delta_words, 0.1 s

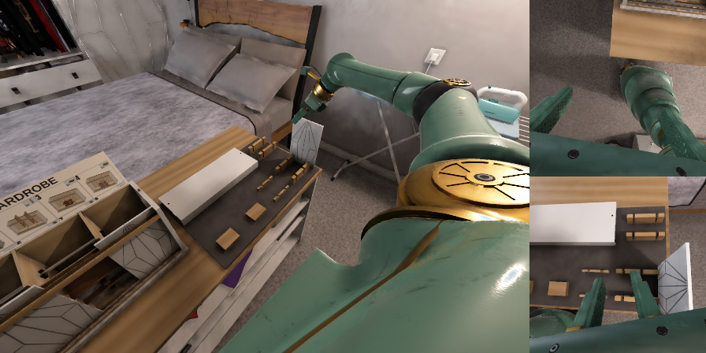R 119 388 671, -48 84 23, 44 0 90, 32. L -401 349 -119, 0 100 0, 73 0 68, 110. Base. Head -43 46. Camera 1482, 0 72 69, 100 0 0

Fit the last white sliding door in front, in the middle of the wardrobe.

R right 43 down 3 away 37 tipaway 1 cw 7 L right 0 B500500500 E501500
